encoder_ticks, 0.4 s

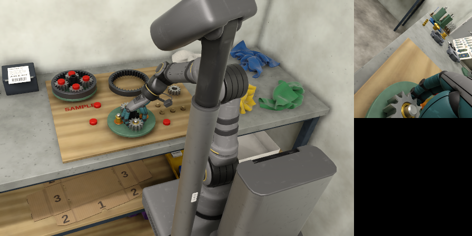R joints 2 2 10 120 44 56 -100, 383 149 54, 0 0 -100, 13 99 0, 36, tips 12 13 104, 20 61 106, 6 61 105. Torso joints 447. Base. Camera -464 419 814, 69 -35 -63, -38 -92 10
2070,2072,2157,3415,2548,2685,915,36,12,13,104,20,61,106,6,61,105,447,0,0,2048

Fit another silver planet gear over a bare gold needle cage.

2070,2072,2157,3415,2548,2685,915,62,13,1,105,20,76,105,5,76,105,448,0,0,2048
